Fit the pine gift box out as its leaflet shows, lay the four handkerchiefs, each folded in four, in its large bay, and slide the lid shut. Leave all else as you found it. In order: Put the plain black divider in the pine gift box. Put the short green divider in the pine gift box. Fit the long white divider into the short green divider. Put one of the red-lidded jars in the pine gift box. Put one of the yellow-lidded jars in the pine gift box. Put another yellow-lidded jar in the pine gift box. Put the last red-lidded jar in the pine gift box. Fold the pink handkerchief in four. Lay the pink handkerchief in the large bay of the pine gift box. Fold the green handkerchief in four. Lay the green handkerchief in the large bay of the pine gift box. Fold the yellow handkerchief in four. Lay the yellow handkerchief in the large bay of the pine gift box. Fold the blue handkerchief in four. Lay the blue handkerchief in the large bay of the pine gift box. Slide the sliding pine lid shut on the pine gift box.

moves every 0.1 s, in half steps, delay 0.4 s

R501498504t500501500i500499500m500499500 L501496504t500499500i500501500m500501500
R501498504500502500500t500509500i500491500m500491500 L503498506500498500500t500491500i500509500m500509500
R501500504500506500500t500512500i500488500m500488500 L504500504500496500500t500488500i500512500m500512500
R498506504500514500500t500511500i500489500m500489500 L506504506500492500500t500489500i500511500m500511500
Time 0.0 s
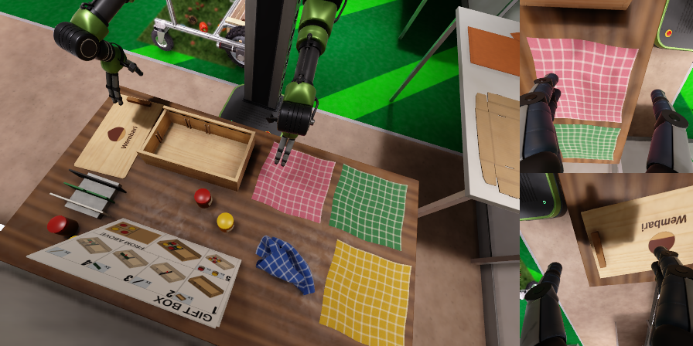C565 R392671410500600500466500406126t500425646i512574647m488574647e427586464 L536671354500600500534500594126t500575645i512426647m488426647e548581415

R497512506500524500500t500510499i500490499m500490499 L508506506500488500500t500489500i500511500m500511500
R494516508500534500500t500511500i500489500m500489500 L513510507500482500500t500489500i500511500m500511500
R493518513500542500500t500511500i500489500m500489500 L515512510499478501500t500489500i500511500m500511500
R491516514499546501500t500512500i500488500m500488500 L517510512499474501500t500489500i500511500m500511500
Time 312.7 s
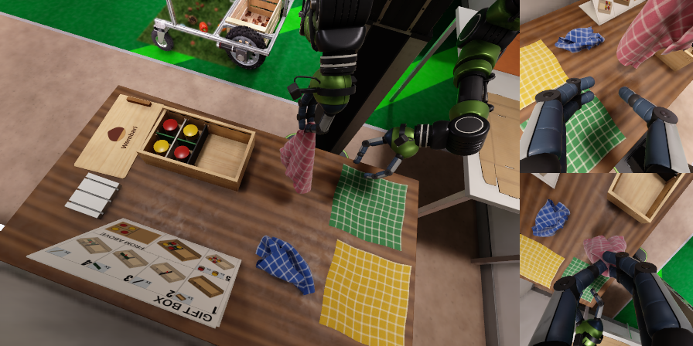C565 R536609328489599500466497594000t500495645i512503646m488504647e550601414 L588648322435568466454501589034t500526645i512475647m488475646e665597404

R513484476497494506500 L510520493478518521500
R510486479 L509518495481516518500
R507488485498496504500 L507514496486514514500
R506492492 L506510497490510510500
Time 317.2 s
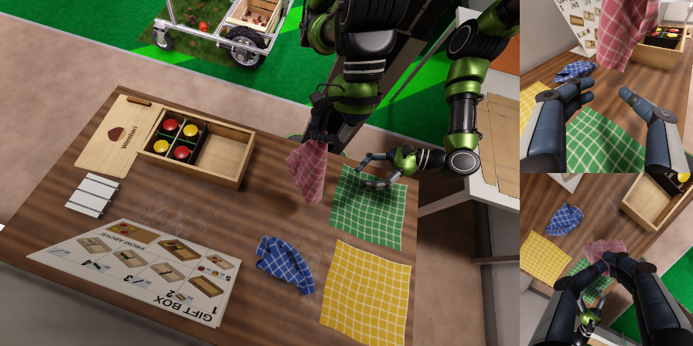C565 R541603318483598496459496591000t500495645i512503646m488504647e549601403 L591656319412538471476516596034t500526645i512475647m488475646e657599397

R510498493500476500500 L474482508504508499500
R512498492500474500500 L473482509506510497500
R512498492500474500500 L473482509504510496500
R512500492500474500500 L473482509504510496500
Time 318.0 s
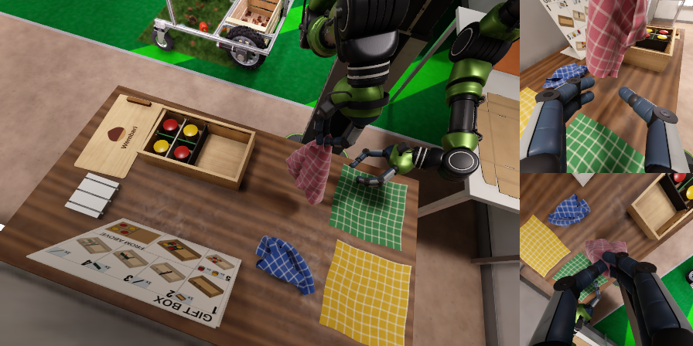C565 R543603315484598493442496581000t500495645i512503646m488504647e549600401 L584652321411541480483512598034t500526645i512475647m488475646e658600394

R512500492500474500500 L473482509506512497500
R512498492500474500500 L473482509506510497500
R512500492500474500500 L472482508504510496500
R510500493499476499500 L474482508503510497500
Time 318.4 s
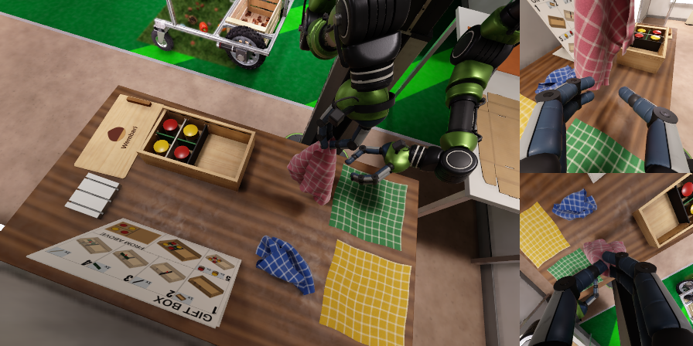C565 R545603313485598491430496571000t500495645i512503646m488504647e549600399 L579649322411544485489511599034t500526645i512475647m488475646e659600391

R509500495500478497500 L477484508503508497500
R507498496501484499500 L483488505503506497500
R506498497500488500500 L487492504
hold
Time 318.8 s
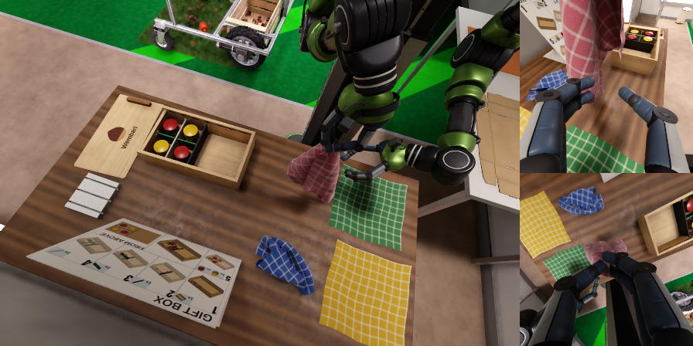C565 R547603312486598489420496560000t500495645i512503646m488504647e548600397 L575646323411546492495508600034t500526645i512475647m488475646e658601388

hold
hold
hold
hold
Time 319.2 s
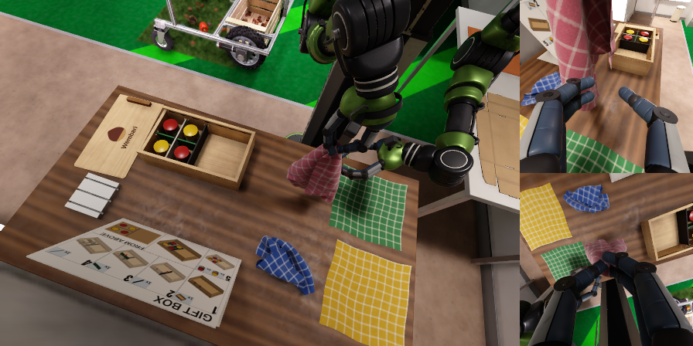C565 R548603310488599488415496552000t500495645i512503646m488504647e548599395 L572645324412547496499506600034t500526645i512475647m488475646e658601385

hold
hold
hold
hold
hold
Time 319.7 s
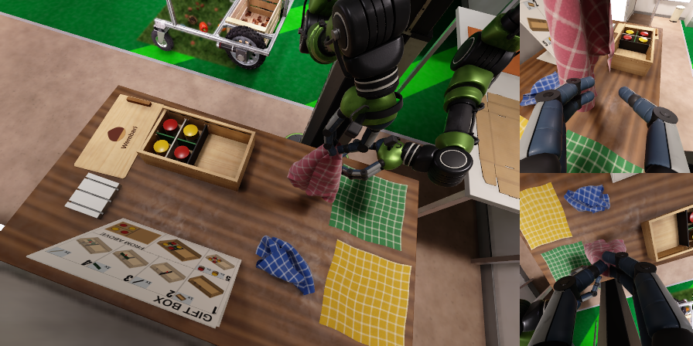C565 R548603310488599488414496551000t500495645i512503646m488504647e548599395 L572644324412547496499506600034t500526645i512475647m488475646e658601385

hold
hold
hold
hold
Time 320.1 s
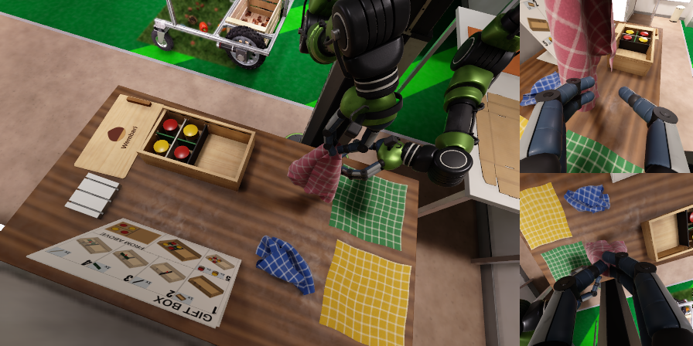C565 R548603310488599488414496551000t500495645i512503646m488504647e548599395 L572645324412547496499506600034t500526645i512475647m488475646e658601385

hold
hold
hold
hold
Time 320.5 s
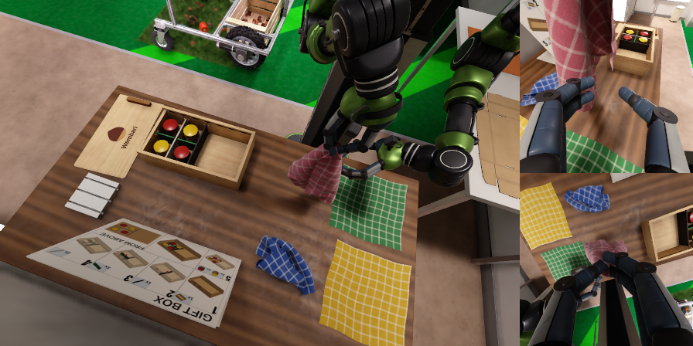C565 R548603310488599488414496551000t500495645i512503646m488504647e548599395 L572644324412547496499506600034t500526645i512475647m488475646e658601385

hold
hold
hold
hold
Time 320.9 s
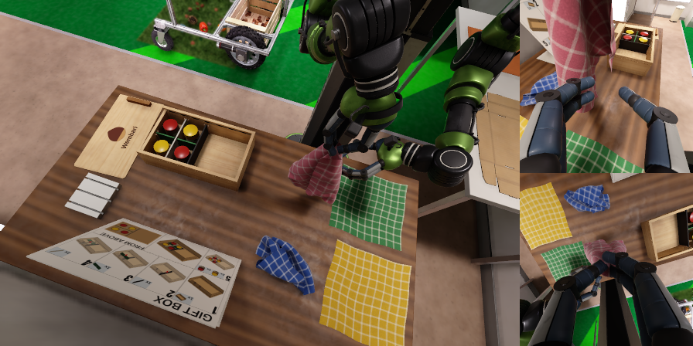C565 R548603310488599488414496551000t500495645i512503646m488504647e548599395 L572645324412547496499506600034t500526645i512475647m488475646e658601385

hold
hold
L498498504t500497500i500503500m500503500
L494498506500498500500t500497499i500503499
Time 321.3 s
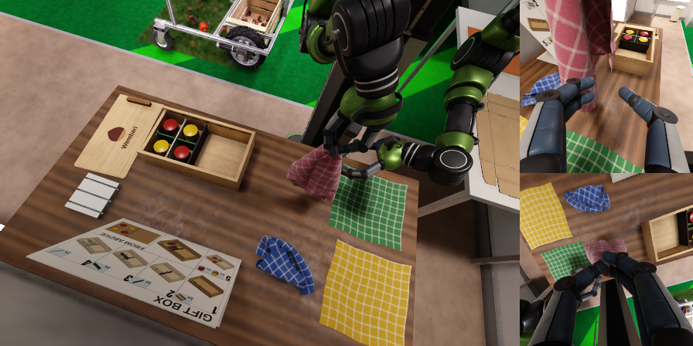C565 R548603310488599488414496551000t500495645i512503646m488504647e548599395 L572645324412547496499506600034t500526645i512475647m488475646e658601385

L487498507500494500500t500498500i500502500
L480498508501490501500t500496499i500504499m500503499
L471500511501486501500t500491498i500508498m500506498
L466500513500482500500t500499500i500502500m500502500
L463500513499480501500t500502501i500498501m500498501
L463498513499482501500
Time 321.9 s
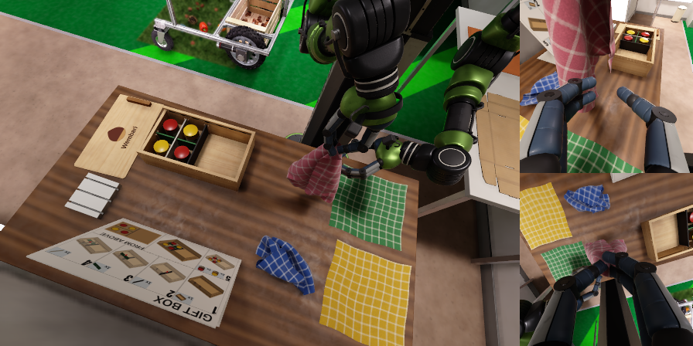C565 R548603310488599488414496551000t500495645i512503646m488504647e548599395 L570644324412547494497506600029t500524645i512478646m488478646e658601385

L466500508499486501500
L469500505i500498500
L472502502i500499500
L472502502
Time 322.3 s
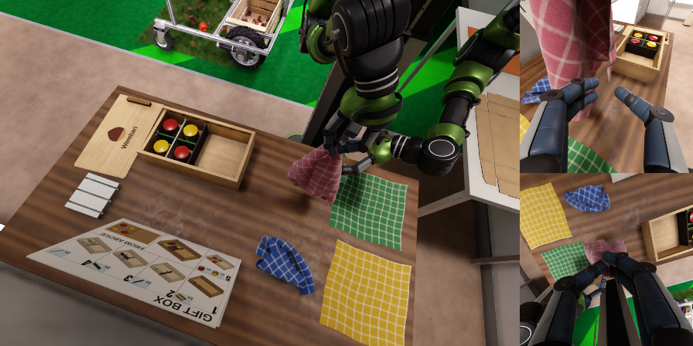C565 R548603310488599488414496551000t500495645i512503646m488504647e548599395 L565645326413547486487506599024t500521645i512480646m488480646e660601388

L472502499
L472500499
L472500499
L473502501
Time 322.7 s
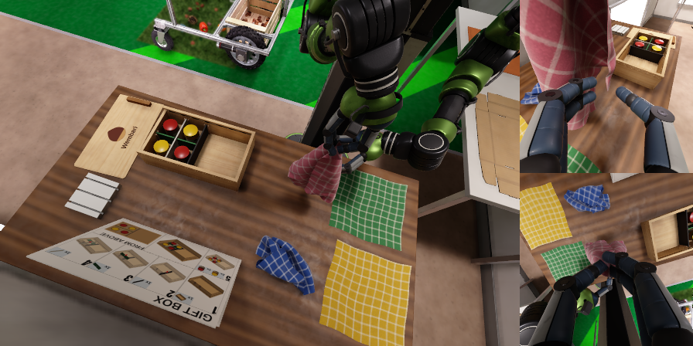C565 R548603310488599488414496551000t500495645i512503646m488504647e548599395 L559645326414547481482506598027t500522645i512478647m488478647e661601387

L476502501
L480502500
L486500500
L490500501
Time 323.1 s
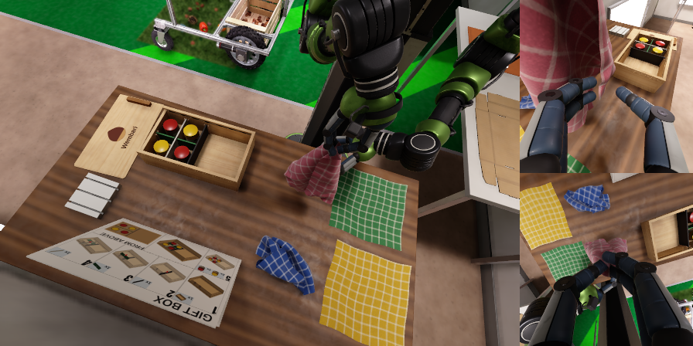C565 R548603310488599488414496551000t500495645i512503646m488504647e548599395 L554645326413547481482506598027t500522645i512478647m488478647e660601385

hold
hold
L499498501
hold
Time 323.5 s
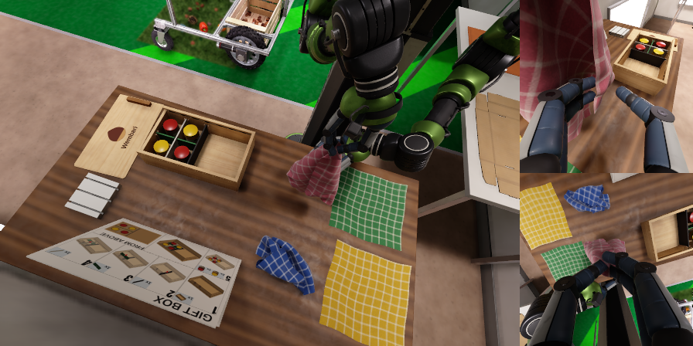C565 R548603310488599488414496551000t500495645i512503646m488504647e548599395 L551646325413547482482506598027t500522645i512478647m488478647e658601382

hold
hold
hold
hold
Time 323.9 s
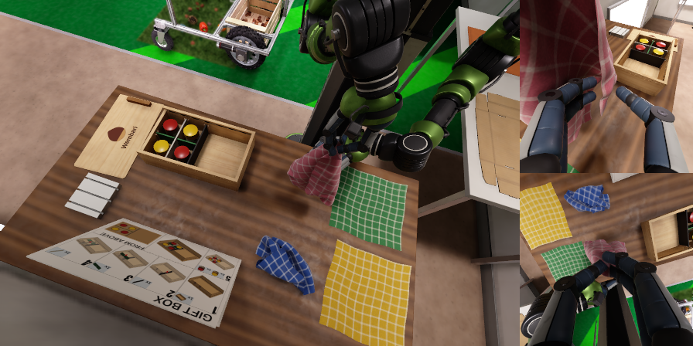C565 R548603310488599488414496551000t500495645i512503646m488504647e548599395 L550646325413547482482506598027t500522645i512478647m488478647e658601382

hold
hold
hold
hold
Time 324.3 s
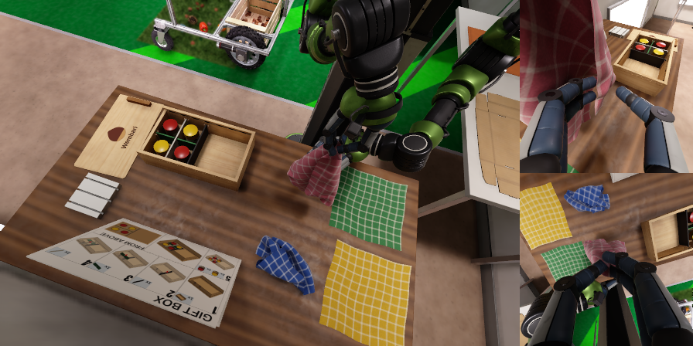C565 R548603310488599488414496551000t500495645i512503646m488504647e548599395 L550646325413547482482506598027t500522645i512478647m488478647e658601382

L499500501i500501500m500501500
L497502500
L494502500501500499500
hold
L496500501
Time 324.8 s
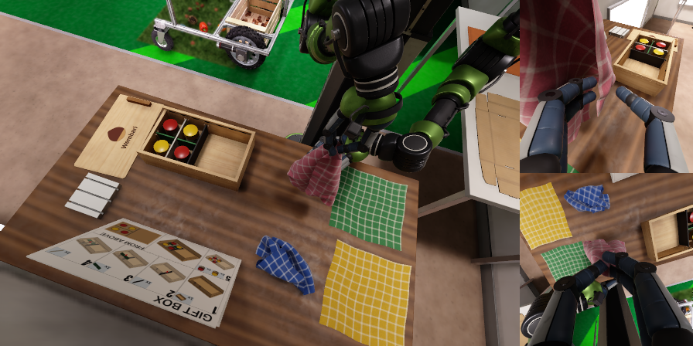C565 R548603310488599488414496551000t500495645i512503646m488504647e548599395 L550646325413547482482506598027t500522645i512478647m488478647e658601382

L499500501
hold
hold
hold
